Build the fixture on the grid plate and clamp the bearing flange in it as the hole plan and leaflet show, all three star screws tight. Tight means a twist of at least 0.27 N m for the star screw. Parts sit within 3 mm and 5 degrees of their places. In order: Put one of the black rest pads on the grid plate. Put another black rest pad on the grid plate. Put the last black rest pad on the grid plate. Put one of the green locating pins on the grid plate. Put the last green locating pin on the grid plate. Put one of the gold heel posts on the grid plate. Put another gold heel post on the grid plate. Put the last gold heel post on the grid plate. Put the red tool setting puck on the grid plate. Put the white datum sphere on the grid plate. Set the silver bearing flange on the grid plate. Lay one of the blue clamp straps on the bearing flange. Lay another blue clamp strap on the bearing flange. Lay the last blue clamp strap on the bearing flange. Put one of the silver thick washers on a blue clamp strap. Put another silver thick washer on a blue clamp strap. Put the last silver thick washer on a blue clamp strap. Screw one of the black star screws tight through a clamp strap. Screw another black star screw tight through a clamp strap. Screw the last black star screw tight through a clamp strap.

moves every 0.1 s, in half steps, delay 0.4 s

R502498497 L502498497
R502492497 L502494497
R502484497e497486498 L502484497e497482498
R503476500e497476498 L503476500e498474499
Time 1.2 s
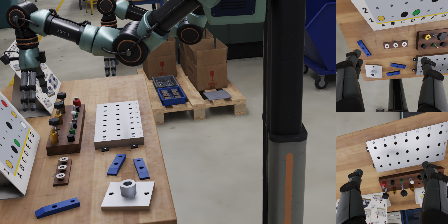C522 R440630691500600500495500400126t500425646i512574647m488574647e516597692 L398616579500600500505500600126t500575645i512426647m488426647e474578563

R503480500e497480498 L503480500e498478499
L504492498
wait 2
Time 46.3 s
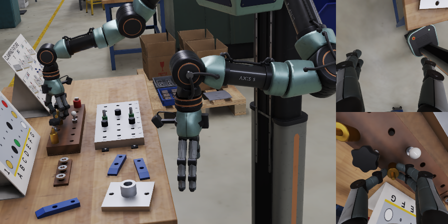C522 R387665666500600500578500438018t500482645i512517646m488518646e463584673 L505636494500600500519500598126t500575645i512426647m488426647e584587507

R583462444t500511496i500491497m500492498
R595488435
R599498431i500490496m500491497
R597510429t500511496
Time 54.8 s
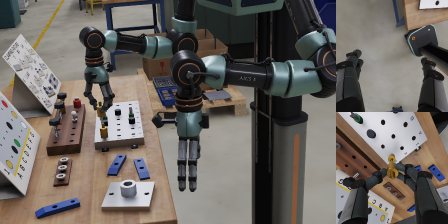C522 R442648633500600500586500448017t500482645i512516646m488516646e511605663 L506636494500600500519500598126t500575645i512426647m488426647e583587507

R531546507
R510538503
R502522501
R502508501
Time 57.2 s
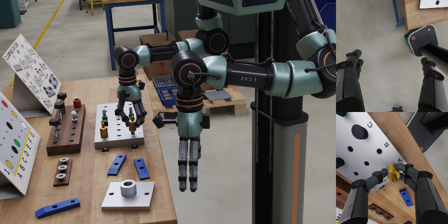C522 R458665636500600500586500448017t500482645i512516646m488516646e531604666 L506636494500600500519500598126t500575645i512426647m488426647e583587507

hold
hold
hold
R500498503
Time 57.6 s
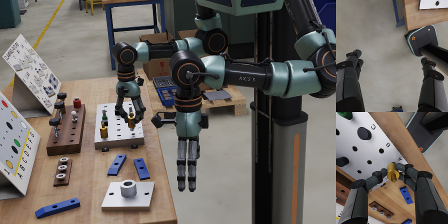C522 R458661636500600500586500448017t500482645i512516646m488516646e532604666 L505635494500600500519500598126t500575645i512426647m488426647e583587507

hold
R502498504
R504500508
R504500508
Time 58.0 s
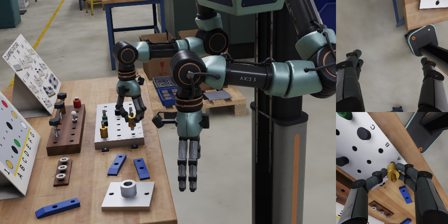C522 R458661636500600500586500448017t500482645i512516646m488516646e532604666 L505636494500600500519500598126t500575645i512426647m488426647e583587507

hold
R502502501
R502508501
R502512501
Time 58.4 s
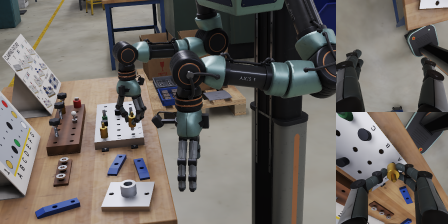C522 R458662637500600500586500448017t500482645i512516646m488516646e532604667 L506636494500600500519500598126t500575645i512426647m488426647e583587507

R502514501
R503516502
R503516502
R502512504
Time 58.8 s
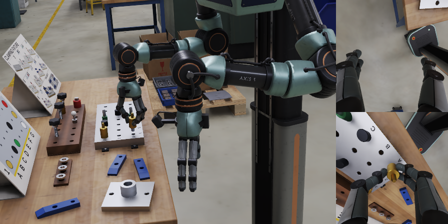C522 R458663637500600500586500448017t500482645i512516646m488516646e532604667 L505636494500600500519500598126t500575645i512426647m488426647e583587507

R502512504
hold
hold
R503498505
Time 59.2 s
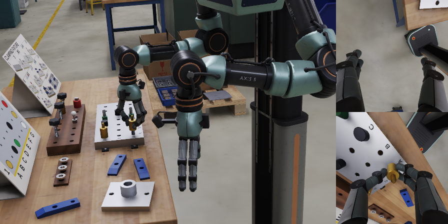C522 R458665637500600500586500448016t500482645i512516646m488515646e532604667 L506636494500600500519500598126t500575645i512426647m488426647e583587507

R505488504
R503478502
R502472501
R503480502
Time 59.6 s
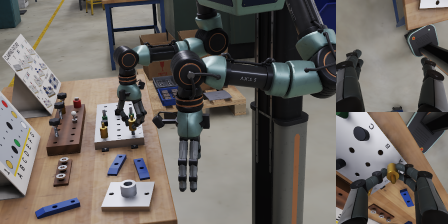C522 R458665637500600500586500448017t500482645i512516646m488515646e532604667 L506636494500600500519500598126t500575645i512426647m488426647e583587507

hold
hold
hold
hold
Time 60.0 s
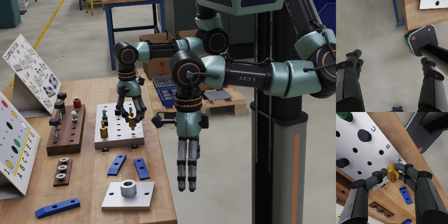C522 R458661637500600500586500448017t500482645i512516646m488515646e532604667 L506635494500600500519500598126t500575645i512426647m488426647e583587507

Ri500490496
R500498500
R501500498
R500504497
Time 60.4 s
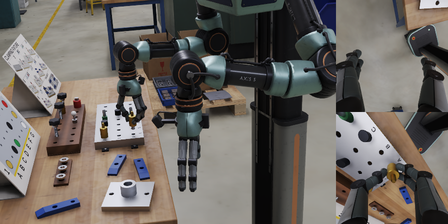C522 R458661637500600500586500448017t500482645i512516646m488515646e532604667 L505636494500600500519500598126t500575645i512426647m488426647e583587507

R500510500
R500514500
R502516501
R502516501
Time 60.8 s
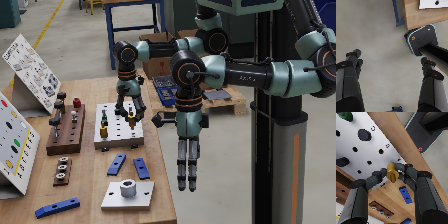C522 R458662636500600500586500448017t500482645i512516646m488515646e532604666 L506636494500600500519500598126t500575645i512426647m488426647e583587507

R502514504
R502512504
hold
hold
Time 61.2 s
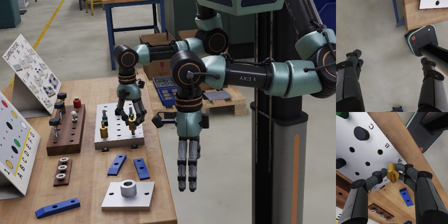C522 R458665636500600500586500448016t500482645i512516646m488515646e532604666 L506636494500600500519500598126t500575645i512426647m488426647e583587507

hold
R502498504
R503486505
R502478504
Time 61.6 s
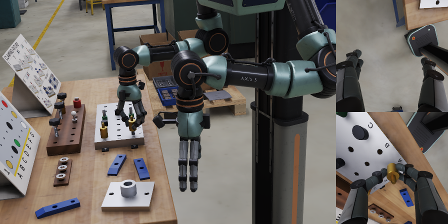C522 R458666636500600500586500448016t500482645i512516645m488515646e531604666 L506636494500600500519500598126t500575645i512426647m488426647e583587507

R500472503
R502480501
hold
hold
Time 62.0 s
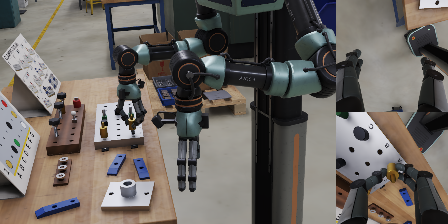C522 R458663637500600500586500448017t500482645i512516646m488515646e532604666 L505636494500600500519500598126t500575645i512426647m488426647e583587507

R502498501
hold
hold
R502500501497500500500
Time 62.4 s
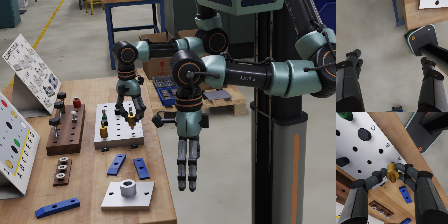C522 R458661637500600500586500448017t500482645i512516646m488515646e532604666 L506636494500600500519500598126t500575645i512426647m488426647e583587507

R502504501494500501500
R502506501492500501500
R502508501490500502500
R500508503490500502500
R502506501492500501500
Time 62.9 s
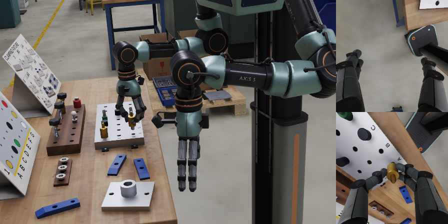C522 R458662636500600499586499448017t500482645i512516646m488515646e532604667 L505636494500600500519500598126t500575645i512426647m488426647e583587507

hold
hold
hold
hold
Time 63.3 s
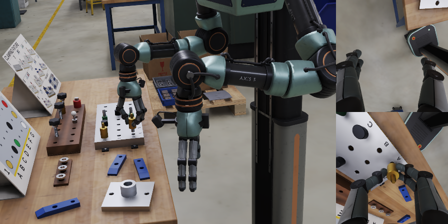C522 R458664636499600493586497448017t500482645i512516646m488515646e532604672 L506636494500600500519500598126t500575645i512426647m488426647e583587507

R500500503
R500502503
R500506503
R502510501
R502514501
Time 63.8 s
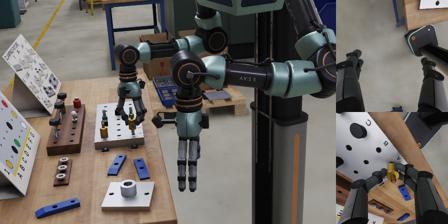C522 R458664636499600491586496449017t500482645i512516646m488515646e532604672 L506636494500600500519500598126t500575645i512426647m488426647e583587507

R502514501
R502514501
R502512501
R500506503
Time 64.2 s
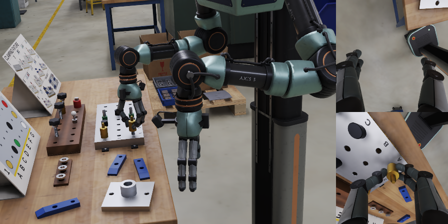C522 R458666636499600491586496449017t500482645i512516646m488515646e532604672 L506636494500600500519500598126t500575645i512426647m488426647e583587507

hold
hold
Rt500506498i500495498m500496499
Rt500501500i500499500m500499500
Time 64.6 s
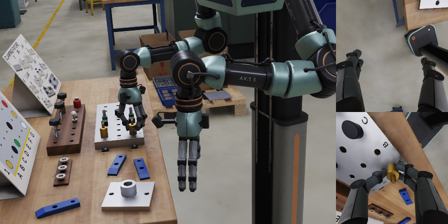C522 R458669636499600491586496449017t500482645i512516646m488515646e531604672 L505636494500600500519500598126t500575645i512426647m488426647e583587507

Rt500498500i500502500m500501500
R502496501502500501500t500497500i500503500m500503500
R502494501506500499500t500496500i500504500m500504500
R502488501511500499500
R500470500511500499500m500503500
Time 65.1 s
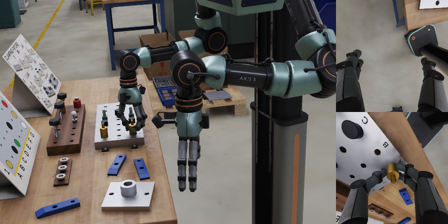C522 R458669636499600491586496449020t500481645i512518646m488517647e531604672 L506636494500600500519500598126t500575645i512426647m488426647e583587507

R498446499508500499500t500499500i500502500m500503500
R483426505506498499500t500499500
R460422512503496500500t500499500i500502500m500502500
R421450522501492498500t500499500
